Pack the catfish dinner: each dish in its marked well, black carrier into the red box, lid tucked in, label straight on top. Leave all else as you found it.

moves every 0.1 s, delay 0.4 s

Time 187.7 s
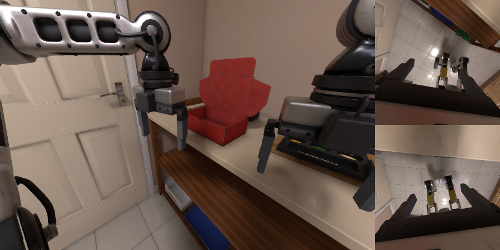C524 R546540286500600500585500447110e599498238 L484540318500600500585500447110e414489299 E533524

hold
R500498500 L500498500
R500494500e500494500 L500494500e500494500
R500488500e500487500 L500488500e500487500
R500483500e500482500 L500483500e500481500
R500478500e500479500 L500478500e500479500
R500473500e499477500 L500473500e501477499
R500474500e499477500 L500474500e501478499
R500479500e500479500 L500479500e500479500
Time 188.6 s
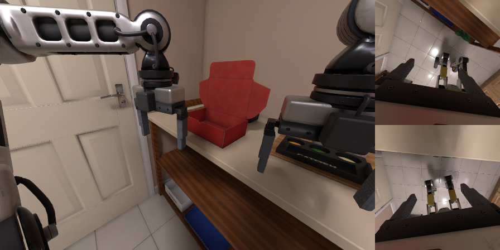C524 R546540286500600500585500447110e599499238 L484539318500600500585500447110e415490299 E533524

R500479500e500479500 L500480500e500479500
R500480500e500479500 L500480500e500480500
R500480500e500480500 L500480500e500480500
R500481500e500480500 L500481500e500480500
R500480500e500480500 L500480500e500480500
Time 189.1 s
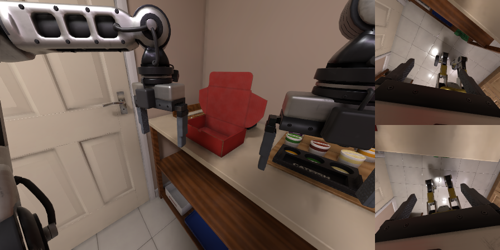C524 R546539286500600500585500447110e598499238 L484538318500600500585500447110e415490298 E533524

R500480500e500480500 L500480500e500480500
R500480500e500480500 L500480500e500480500
R500481500e500480500 L500481500e500480500
R500480500e500480500 L500480500e500480500
R500480500e500480500 L500480500e500480500
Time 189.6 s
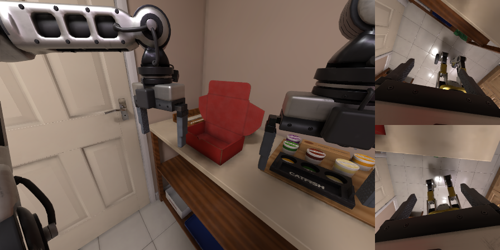C524 R546539286500600500585500447110e598499238 L484538318500600500585500447110e415490298 E533524

R500480500e500480500 L500480500e500480500
R500481500e501481500 L500481500e500480501
R500484500e501481500 L500484500e499481501
R500490500e502485500 L500490500e499485502
hold
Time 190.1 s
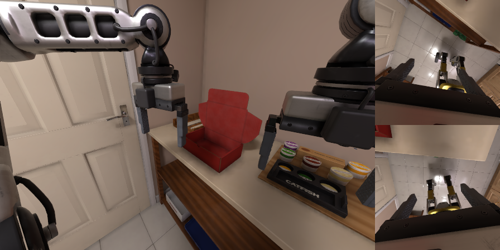C524 R546539286500600500585500447110e598499238 L484538318500600500585500447110e415490298 E533524

hold
hold
hold
hold
R500499500 E498500
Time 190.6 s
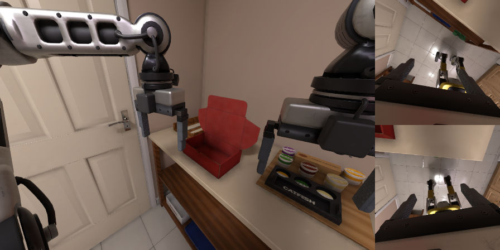C524 R546541286500600500585500447110e599498238 L484540318500600500585500447110e414490299 E533524

E485502
E460507
E428512
E396517
E370521
E353524
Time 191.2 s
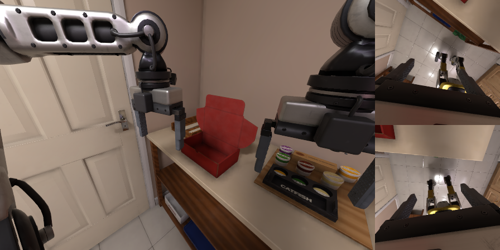C524 R544541287500600500586500449110e598498241 L481540318500600500586500449110e412490296 E531524

E346525
E349524
E363522
E386519
E417514
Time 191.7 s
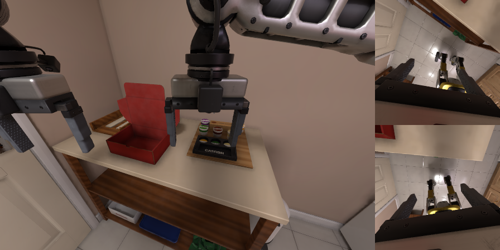C530 R501538302500600500600500508110e572496295 L432537291500600500600500508110e388487234 E496530

E452508
hold
hold
hold
hold
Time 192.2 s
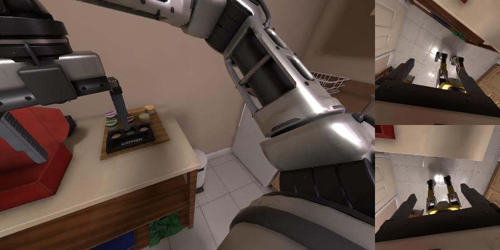C536 R456536289500600500575500566110e517493325 L407535238500600500575500566110e406485166 E459536

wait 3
L499500499
L497500497501498500500
L495499495501496500500
L492499492502495500500e503504490
L489500489503494500500e504506486
L488501487503493499500e503509483
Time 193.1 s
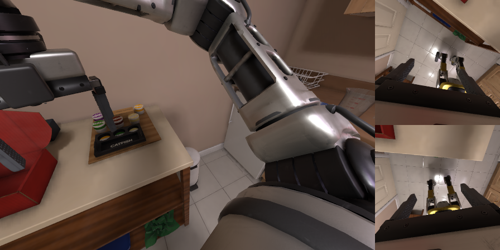C537 R453536287500600500572500570110e512493326 L407535233500600500572500570110e409485162 E456536

L487502485503491499500e503512482
L486504484504490499500e503515480
L486506483505490498500e502518479
L487508482505490497500e502521479
L487511483505490496500e501525480
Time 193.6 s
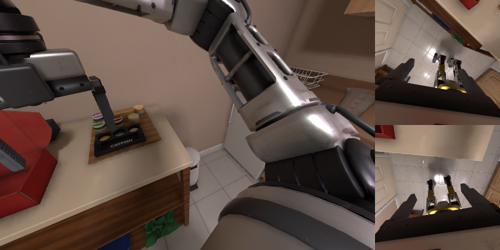C537 R453536287500600500572500570110e512493326 L402535229501600504564496576110e410488155 E456536

L489513485505491495500e499528481
L491516488506492494500e497530485
L493519492506493494500e496532487
L495521496505495494500e494534491
L498522502505496493500e491535496
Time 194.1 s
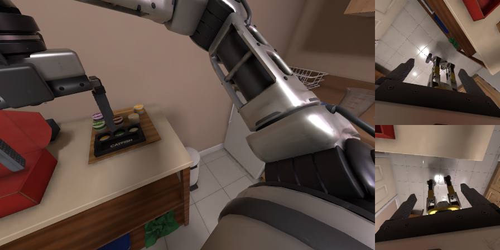C537 R453535287500600500572500570110e512493326 L395538220504599514549486586110e411499144 E456536

L501523507504498493500e488535502
L504523512503501493500e486533506
L507522516502503494500e483530512
L509520521502504495500e483529516
Re500500500 L511517524501506496500e482525521
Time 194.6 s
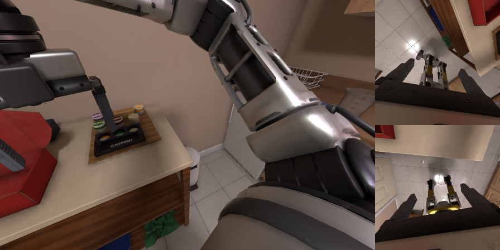C537 R453535287500600500572500570110e512493326 L392549217514596526536471589110e409517138 E456536

L513515526500507498500e480519526
L515513528499509500500e480514529
L515512527497509501500e481507530
L514509524496509503500e483502530
L514506523496509505500e484499532
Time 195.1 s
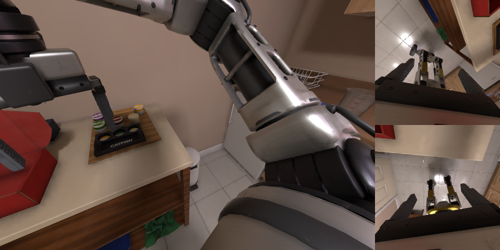C537 R453535287500600500572500570110e512493326 L396560226525593528537464586110e400533145 E456536

L513505521496509506500e487494529
L511504518496508507500e489491528
Re500501500 L509504515495508507500e491488526
Re500503500 L508503513495507508500e493488525
L505501511496506509500e495486522
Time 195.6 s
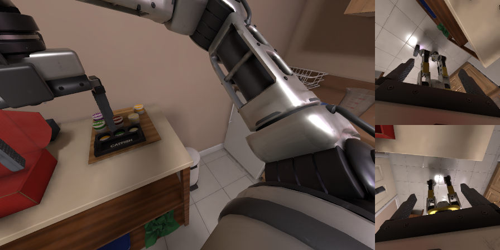C537 R453535287500600500572500570110e512493326 L403565240526595519552470580110e390536161 E456536

L504501508496505508500e497485520
L502501506496504507500e498485516
L501500505497503507500e499487514
L501500504497503506500e499490512
L500500502498502504500e500492508
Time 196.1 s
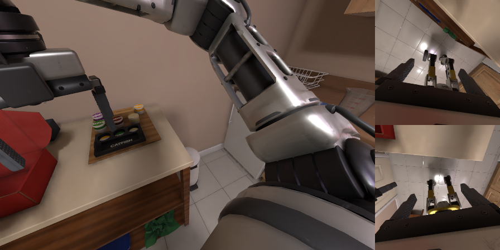C537 R453535287500600500572500570110e512493326 L408567248513599507566486573110e386530175 E456536

L500500502499501503500
hold
hold
hold
L499500500500500500500 B500500501
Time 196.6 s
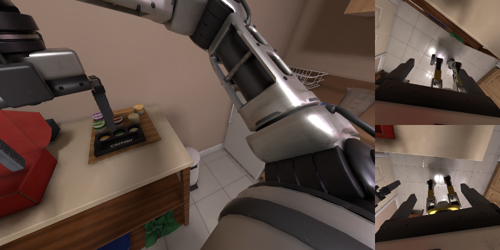C537 R453535287500600500572500570110e512493326 L409567250502600501571498570110e385524182 E456536

B500500509
L500500500 B500500523
L500500499 B500500538
R499500499 B500500552
B500500562
L500500499 B500500569
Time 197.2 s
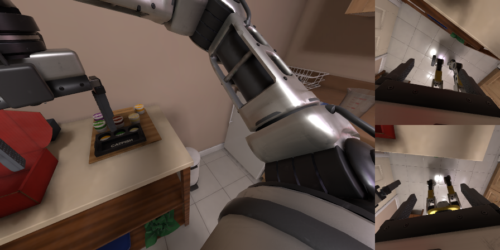C537 R453535287500600500572500570110e512493326 L409567251500600500572500570110e385524183 E456536

B500500571
R500500499 B500500571
B500500567
R500500500 B500500560
B500500549
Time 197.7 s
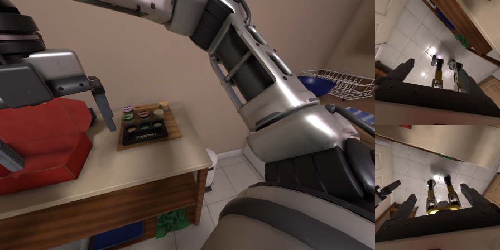C537 R453536287500600500572500570110e512493326 L409567250500600500572500570110e385524183 E456536

B500500536
L500500501 B500500521
R501500501
B502500501
L501500501 B504500502
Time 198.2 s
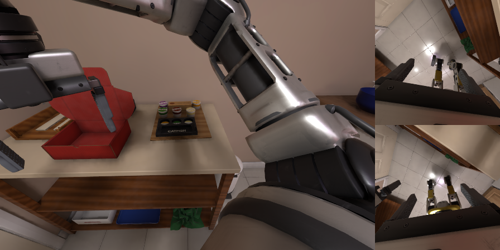C537 R453536287500600500572500570110e512493326 L409567250500600500572500570110e385524183 E456536

L500500501 B506500504
B507500506
B509500507
B510500507
B510500507
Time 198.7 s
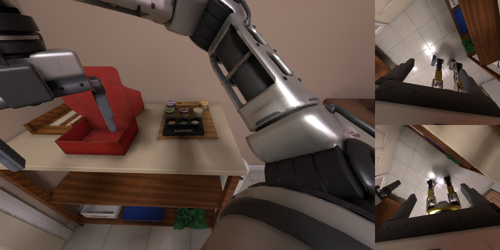C537 R453535287500600500572500570110e512493326 L409567250500600500572500570110e385524183 E456536

B509500507
B508500506
B507500505
B506500504
B504500503
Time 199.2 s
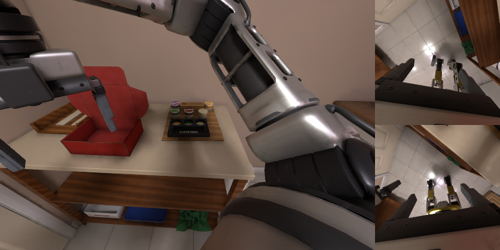C537 R453536287500600500572500570110e512493326 L409567251500600500572500570110e385524183 E456536

hold
hold
hold
B501500501
hold
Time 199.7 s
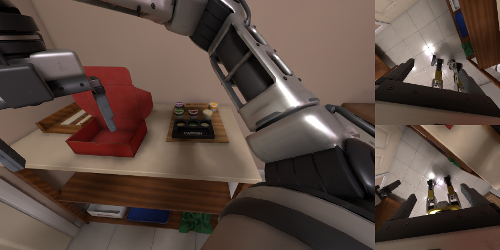C537 R453536287500600500572500570110e512493326 L409567251500600500572500570110e385524183 E456536

B502500501
B502500501
B503500502
B503500502
B503500502
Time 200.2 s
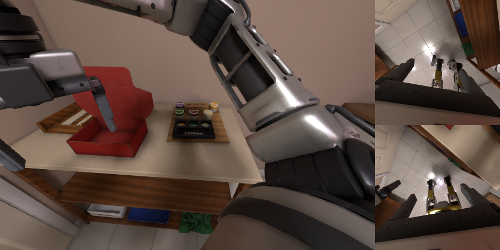C537 R453536287500600500572500570110e512494326 L409567251500600500572500570110e385524183 E456536

B503500502
B504500503
B504500503
B504500503
B504500503
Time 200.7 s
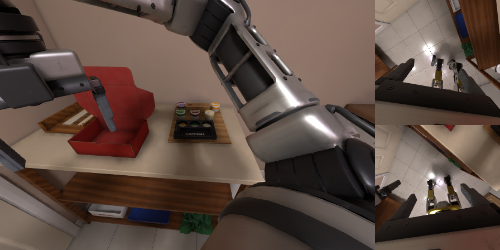C537 R453536287500600500572500570110e512493326 L409567251500600500572500570110e385524183 E456536

B504500503
B505500504
B505500504
B505500504
B505500503
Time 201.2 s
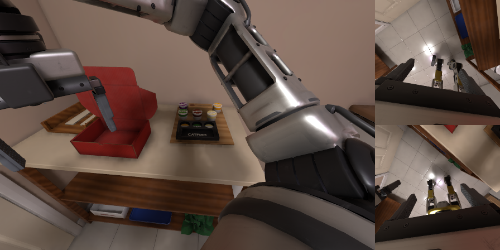C537 R453536287500600500572500570110e512494326 L409567251500600500572500570110e385524183 E456536

B506500504
B506500504
B505500504
B505500504
B506500504
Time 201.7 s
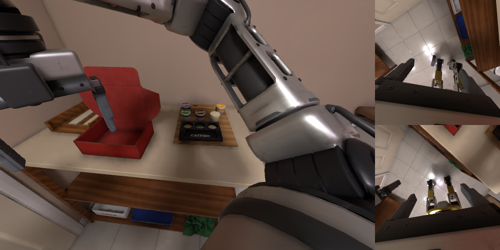C537 R453536287500600500572500570110e512494326 L409567251500600500572500570110e385524183 E456536

B506500504
B505500504
B505500504
B505500504
B505500503
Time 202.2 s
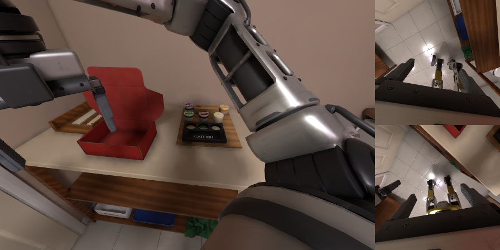C537 R453535287500600500572500570110e512494326 L409567251500600500572500570110e385524183 E456536

B505500503
B505500503
B505500504
B505500504
B504500503
